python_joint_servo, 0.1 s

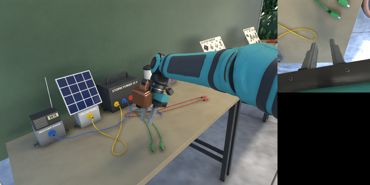R joints 41 -3 104 26 88 -125, 528 -273 133, 19 41 -89, -98 18 -12, 28. Camera 216 217 500, 52 -76 -39, -84 -53 -9
arm.servo_j([0.708, -0.060, 1.807, 0.448, 1.535, -2.173])
arm.gripper.move(0.028)

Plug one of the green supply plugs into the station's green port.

arm.servo_j([0.702, -0.033, 1.790, 0.370, 1.604, -2.339])
